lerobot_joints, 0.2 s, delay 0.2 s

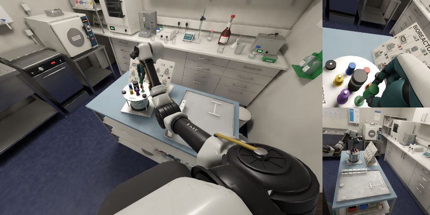R joints 54 -1 76 13 -94 3, 653 -168 280, -4 21 -98, 99 12 -2, 7, tips 15 31 124, 15 61 125, 7 45 63, -10 42 56, -22 41 51. Torso joints 449. Base. Head -25 50. Camera 63 -36 688, 58 -27 -77, -42 -91 0
{"j1.pos": 54.1, "j2.pos": -1.1, "j3.pos": 75.7, "j4.pos": 12.9, "j5.pos": -94.0, "j6.pos": 3.0, "grip.pos": 8, "thumb_x.pos": 15.3, "thumb_y.pos": 30.5, "thumb_z.pos": 124.2, "index_x.pos": 15.4, "index_y.pos": 60.7, "index_z.pos": 125.4, "middle_x.pos": 6.8, "middle_y.pos": 45.1, "middle_z.pos": 62.8, "ring_x.pos": -9.8, "ring_y.pos": 42.4, "ring_z.pos": 56.2, "little_x.pos": -21.9, "little_y.pos": 41.2, "little_z.pos": 51.3, "t1.pos": 449.4, "forward.pos": 0.0, "left.pos": 0.0, "turn_left.pos": 0.0, "pan.pos": -25.0, "tilt.pos": 49.9}

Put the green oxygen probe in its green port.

{"j1.pos": 50.6, "j2.pos": -1.1, "j3.pos": 74.8, "j4.pos": 12.8, "j5.pos": -89.7, "j6.pos": 2.0, "grip.pos": 0, "thumb_x.pos": 16.8, "thumb_y.pos": 44.6, "thumb_z.pos": 119.9, "index_x.pos": 17.8, "index_y.pos": 45.7, "index_z.pos": 120.4, "middle_x.pos": 6.8, "middle_y.pos": 45.1, "middle_z.pos": 62.7, "ring_x.pos": -9.9, "ring_y.pos": 42.2, "ring_z.pos": 56.2, "little_x.pos": -21.4, "little_y.pos": 40.8, "little_z.pos": 51.7, "t1.pos": 449.4, "forward.pos": 0.0, "left.pos": 0.0, "turn_left.pos": 0.0, "pan.pos": -24.9, "tilt.pos": 49.9}
